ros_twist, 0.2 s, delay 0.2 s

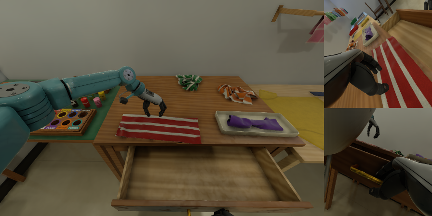R 210 -188 729, 35 51 -79, 90 6 44, 20, tips 15 30 125, 21 66 126, 5 64 125. L 588 37 897, 0 -1 -100, -7 100 -1, 40, tips 15 -19 124, 21 -74 126, 4 -75 125. Base. Head 0 42. Camera 176 0 1308, 74 0 -67, 0 -100 0

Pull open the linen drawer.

right_twist: {linear: {x: -0.013, y: -0.010, z: 0.019}, angular: {x: 0.00, y: 0.00, z: 0.00}}
right_gripper: {position: 0.021}
right_thumb: {thumb_x: 0.000, thumb_y: 0.000, thumb_z: 0.000}
right_index: {index_x: -0.001, index_y: -0.007, index_z: -0.003}
right_middle: {middle_x: 0.000, middle_y: 0.000, middle_z: 0.000}
left_twist: {linear: {x: 0.000, y: 0.000, z: 0.000}, angular: {x: 0.00, y: 0.00, z: 0.00}}
left_gripper: {position: 0.040}
left_thumb: {thumb_x: 0.000, thumb_y: 0.000, thumb_z: 0.000}
left_index: {index_x: 0.000, index_y: 0.000, index_z: 0.000}
left_middle: {middle_x: 0.000, middle_y: 0.000, middle_z: 0.000}
cmd_vel: {linear: {x: 0.000, y: 0.000}, angular: {z: 0.00}}
head: {pan: 0.00, tilt: 0.00}
